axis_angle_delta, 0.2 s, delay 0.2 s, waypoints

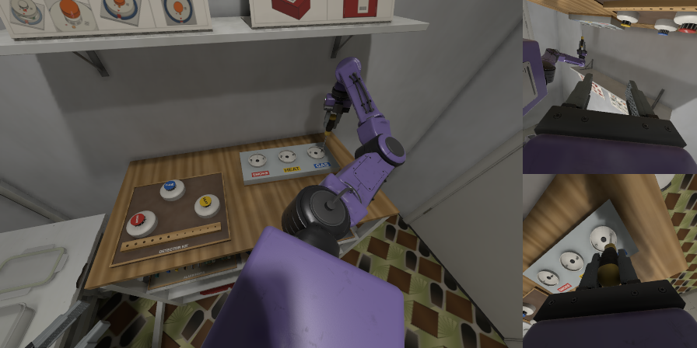R 125 -798 212, 0 -1 -100, -97 -24 0, 30. L 396 82 194, 0 -100 -6, 100 0 0, 60. Base. Head -62 49. Camera 86 -67 645, 30 -58 -75, -89 -46 0

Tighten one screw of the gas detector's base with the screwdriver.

right position: -0.1 -0.3 -0.3; rotation: 0.03 0.00 -1.00 24.4; gripper: 2.0
left position: 0.0 -0.1 0.0; rotation: 0.85 -0.01 -0.53 0.7
base: 0.0 0.0 0.0
